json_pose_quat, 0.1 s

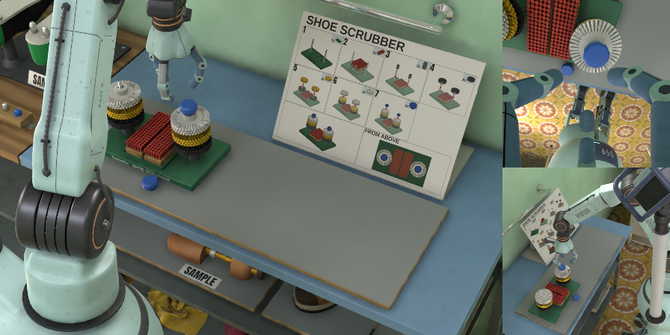R 412 235 248, 1 1 -100, -8 -100 -1, 54, tips 0 -36 147, 31 15 146, -30 19 147. Base. Camera -464 -836 1274, 52 52 -68, 68 -73 -4
{"arm": {"position": [0.412, 0.235, 0.248], "rotation": [0.004, -0.999, 0.040, -0.003], "gripper": 0.054, "thumb": [0.000, -0.036, 0.147], "index": [0.031, 0.015, 0.146], "middle": [-0.030, 0.019, 0.147]}, "base": [0.000, 0.000, 0.000]}

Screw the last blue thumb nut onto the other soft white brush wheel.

{"arm": {"position": [0.385, 0.240, 0.249], "rotation": [0.005, -0.985, -0.173, -0.002], "gripper": 0.056, "thumb": [0.000, -0.037, 0.147], "index": [0.032, 0.018, 0.146], "middle": [-0.031, 0.018, 0.147]}}
